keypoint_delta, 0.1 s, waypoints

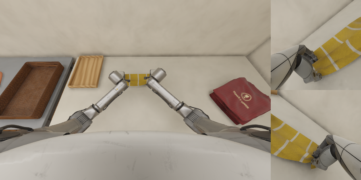R 140 704 507, 0 100 1, 2 -1 100, 0, tips 16 36 134, 23 49 134, 6 52 135, -11 51 131. L -112 724 503, 0 100 2, -3 2 -100, 36, tips 14 -22 134, 25 -75 135, 6 -75 135, -11 -74 132. Base. Head 0 60. Camera 741, 0 87 49, 100 0 0

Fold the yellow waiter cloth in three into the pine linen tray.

R500500501500500498500500498t502520493i499491496m500494497r500500500 L499503505501499507500501486t501495500i500506500m500505501r500508500 B500500500 E495499
